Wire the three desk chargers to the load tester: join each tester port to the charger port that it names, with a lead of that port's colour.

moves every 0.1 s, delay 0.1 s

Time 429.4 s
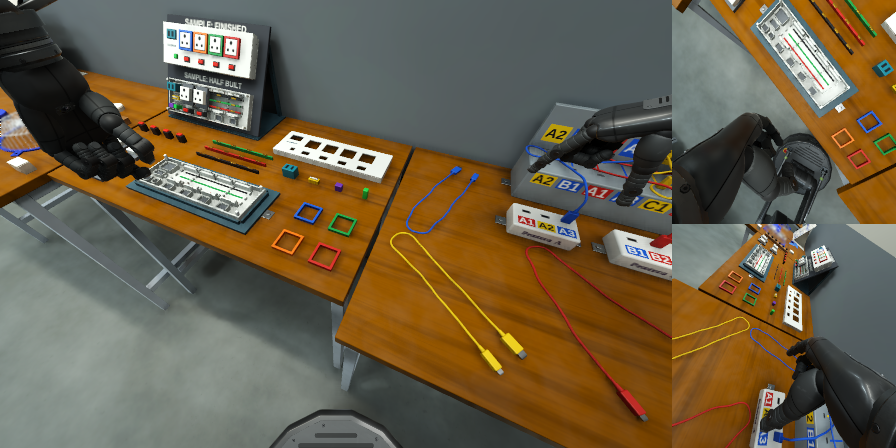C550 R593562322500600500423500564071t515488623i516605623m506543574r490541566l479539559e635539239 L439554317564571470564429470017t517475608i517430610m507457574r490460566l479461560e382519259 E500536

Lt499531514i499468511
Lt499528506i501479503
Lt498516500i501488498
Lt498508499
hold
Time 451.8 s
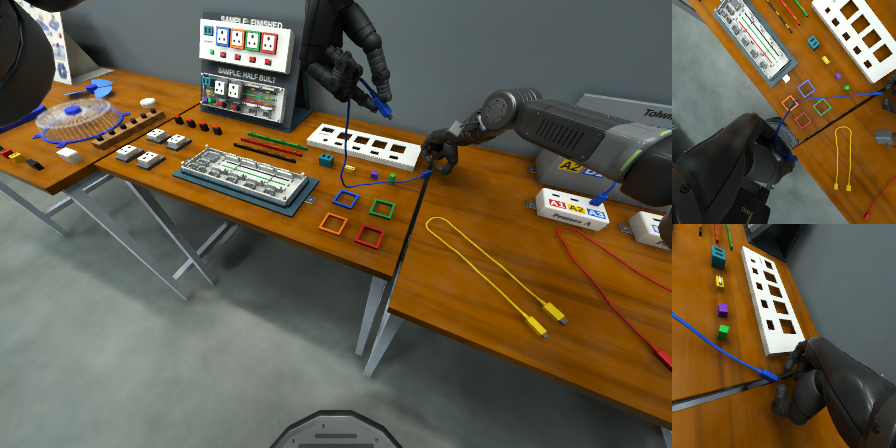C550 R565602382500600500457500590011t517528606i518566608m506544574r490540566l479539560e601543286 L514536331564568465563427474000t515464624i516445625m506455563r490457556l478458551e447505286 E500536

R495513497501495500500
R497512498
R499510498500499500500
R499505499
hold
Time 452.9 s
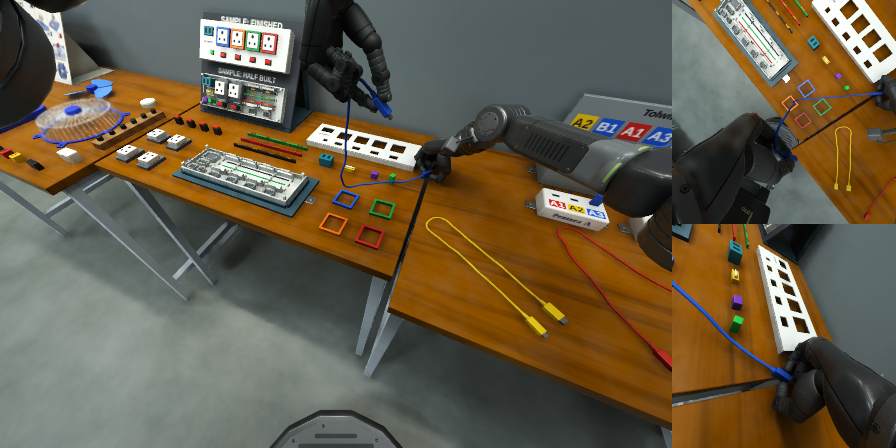C550 R564608381499600500451500587006t517532606i518562608m506544574r490540566l479539560e600548287 L514536331564568465563427474000t515464624i516445625m506455563r490457556l478458551e447505286 E500536

hold
Rt500502500i500496500
Rt500503500i500496500
Ri500496501
Rt500499500i500499500
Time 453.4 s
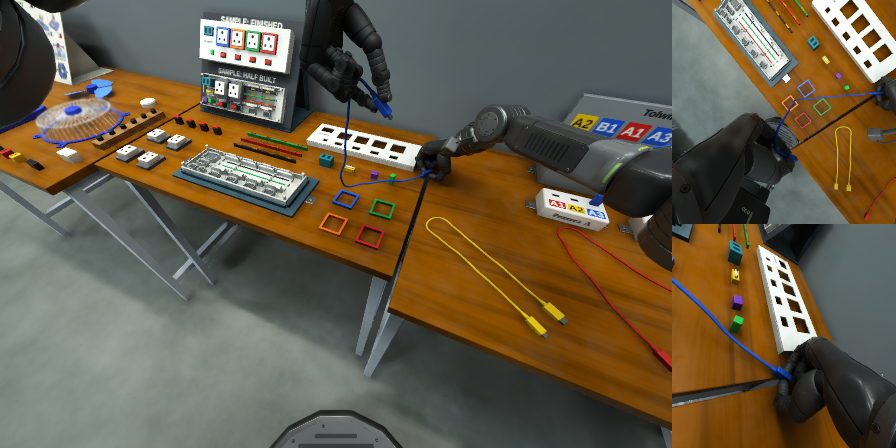C550 R564608381499600500451499587000t517535606i519557607m507544574r490540566l479539560e600548287 L514536331564568465563427474000t515464624i516445625m506455563r490457556l478458551e447505286 E500536

Rt501503497i501496497m500500498r500500498l500500498
Rt501508495i501493495m500500497r500500497l501500497
Rt501509495i501492496m500500497
R500495498t501510496i502491496m500500497r500500497l501501497e498495501
R500490498m500500497r500500497
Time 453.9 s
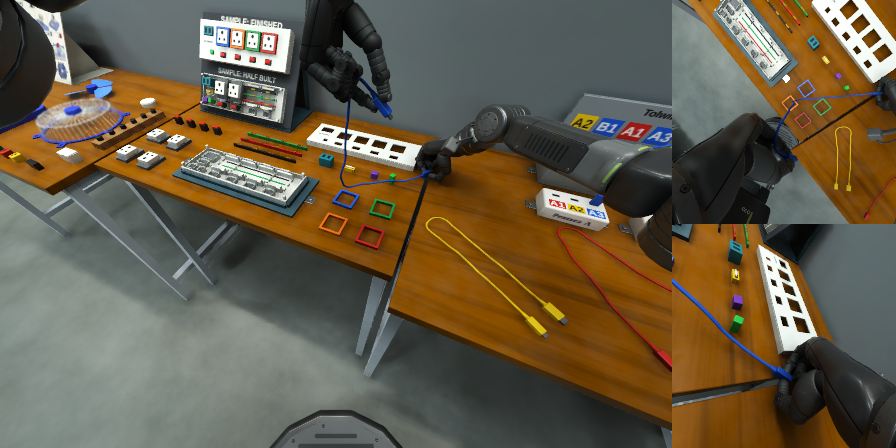C550 R564609381499600500451500587000t518535606i519556607m507544572r490540564l479539557e600548287 L514536331564568465563427474000t515464624i516445625m506455563r490457556l478458551e447505286 E500536

R499482498t501510495m500500497l500500498
R499475499m500500497r500500497l500500498
R500465499
R501456499m500500497r500501497l500501498
R502448499
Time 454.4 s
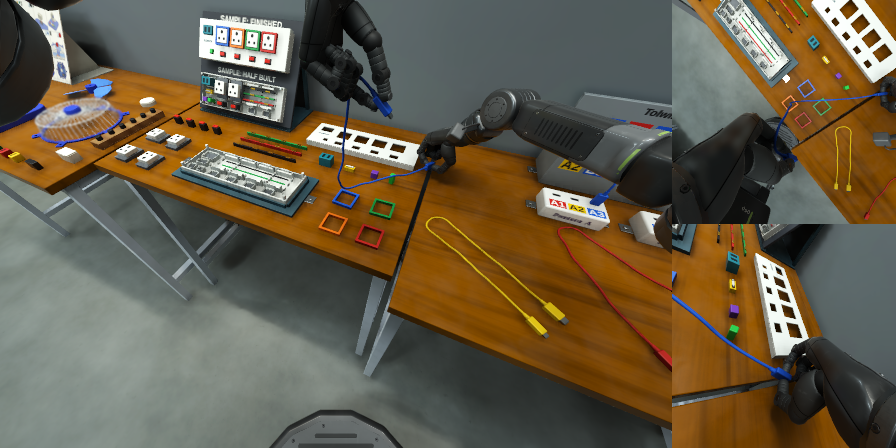C550 R564600381500600500451500587000t518536606i520555608m507544567r490540560l479540554e600543287 L514535331564568465563427474000t515464624i516445625m506455563r490457556l478458551e447505286 E500536

R504445498m500500497r500501498l500501498e495477498 L498499499
R504442497500501500500e494475498 L495497499503503502500
R503442494500502501500e496475495 L492495499506506504500
R496445486500506505500m500501499r500501499l500501499e504476491 L489493499508509506500
R489449478500510509500 L488490500509511508500
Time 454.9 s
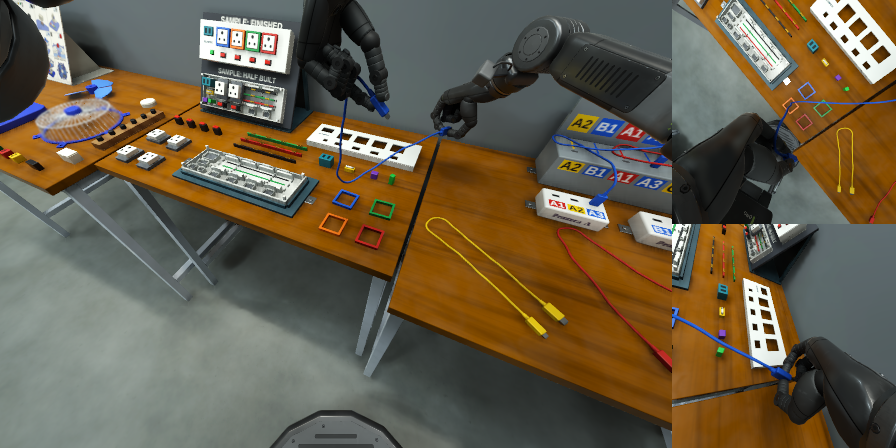C550 R566575380499600500452499588000t518536606i520555608m507544564r490541557l478541552e600533285 L513535331561571465564429470000t515464624i516445625m506455563r490457556l478458551e447504285 E500536

R483460471499513512500 L487490499510512509500
R479468468499515514500t502509495r499501499 L487490499511512509500
R477473467499516515500 L485491499511512508500
R475474467499516515500 L485491500511512508500
R475474467499516515500e515484476 L485491500511513509500
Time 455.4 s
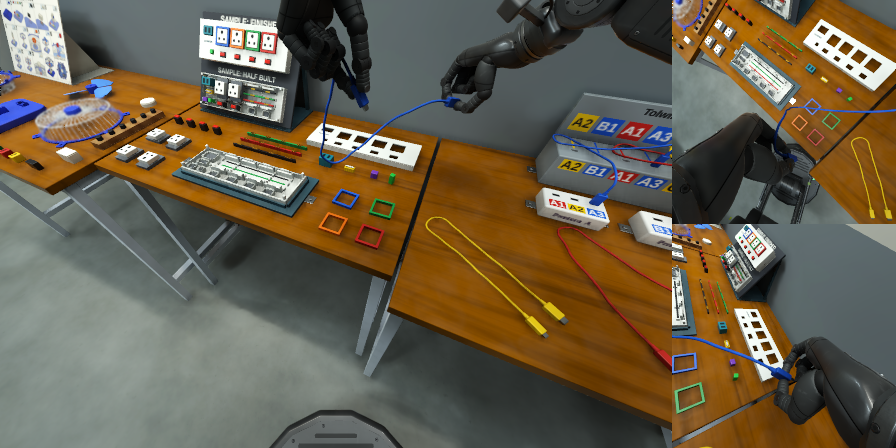C550 R558556368480598502472492596000t518536606i520555608m507545563r490542556l478542551e609523274 L507531332544584467565445447000t515464624i516445625m506455563r490457556l478458551e446499282 E500536

R475475467499516515500 L486491499512513509500
R476474466499516515500 L486490499512513509500
R476475466499516515500 L485491499511512508500
R476475466499516515500 L486491499511512509500e491490489
R476475467499516515500 L485492499511512509500e489490488
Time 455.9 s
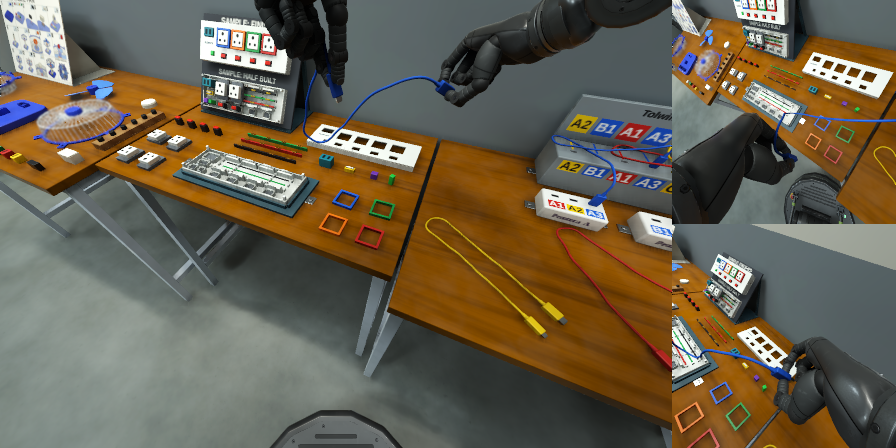C550 R546545353459591510500490599000t518536606i520555608m507545563r489543556l478542551e615517264 L500528333526594477557466426000t515464624i516445625m506455563r490457556l478458551e441495278 E500536

R475475466499516515500 L486491498511513509500
R475475466499516514500 L486491498511513508500
R475476466499515514500e500491492 L486491499511512508500
R476477468499515514500e499495497 L487492499510511508500
R480480472499513513500e498499501 L488493499508509507500
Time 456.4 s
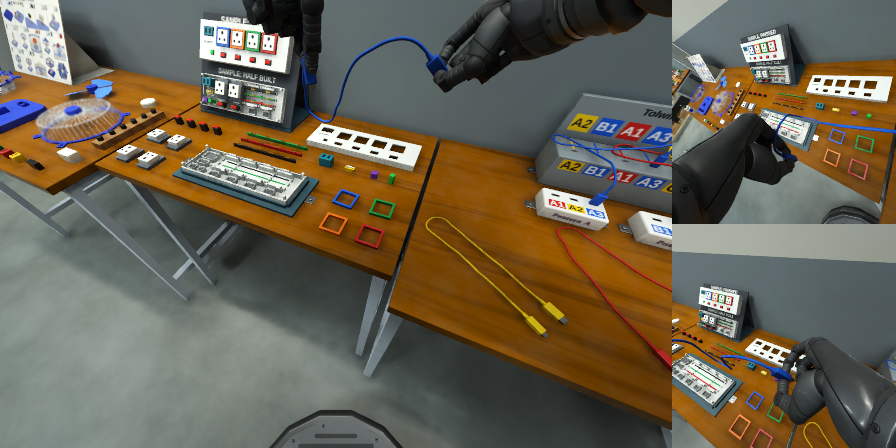C550 R534533338443579522528494596000t518536606i520555608m507545563r489543556l478542551e616511256 L493525333508599491544488411000t515464624i516445625m506455563r490457556l478458551e434490272 E500536

R484484478499510510500e497500504 L491495499507508505500
R490490487499506506500e497500504 L494496499504505503500
hold
hold
hold
